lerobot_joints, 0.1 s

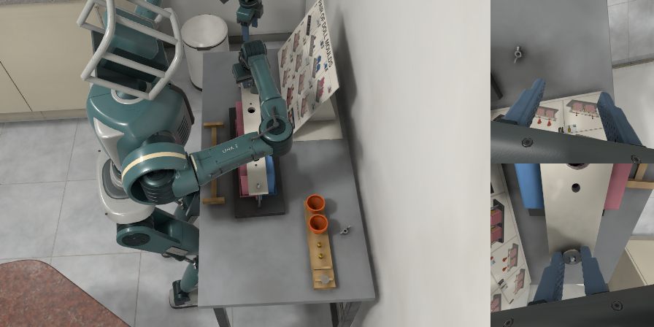R joints 90 -6 -88 84 -89 73 -5, 372 186 167, -2 31 -95, -100 -8 0, 21. L joints 99 74 -95 100 -87 94 -11, 434 408 181, 0 0 -100, 60 80 0, 66. Torso joints 359. Base. Camera 149 -899 1378, 9 54 -84, 97 -24 -5
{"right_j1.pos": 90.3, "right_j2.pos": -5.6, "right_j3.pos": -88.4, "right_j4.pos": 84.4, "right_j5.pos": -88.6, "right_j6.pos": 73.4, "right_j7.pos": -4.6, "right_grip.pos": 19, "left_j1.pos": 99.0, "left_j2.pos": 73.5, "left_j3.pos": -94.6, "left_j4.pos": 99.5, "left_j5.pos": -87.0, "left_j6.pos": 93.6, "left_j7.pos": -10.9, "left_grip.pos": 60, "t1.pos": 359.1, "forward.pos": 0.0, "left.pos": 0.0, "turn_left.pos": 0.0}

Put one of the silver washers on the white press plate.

{"right_j1.pos": 90.0, "right_j2.pos": -5.6, "right_j3.pos": -88.7, "right_j4.pos": 84.4, "right_j5.pos": -88.8, "right_j6.pos": 73.2, "right_j7.pos": -4.7, "right_grip.pos": 0, "left_j1.pos": 99.0, "left_j2.pos": 73.5, "left_j3.pos": -94.6, "left_j4.pos": 99.5, "left_j5.pos": -87.0, "left_j6.pos": 93.6, "left_j7.pos": -10.9, "left_grip.pos": 60, "t1.pos": 359.1, "forward.pos": -0.2, "left.pos": 0.2, "turn_left.pos": 0.0}
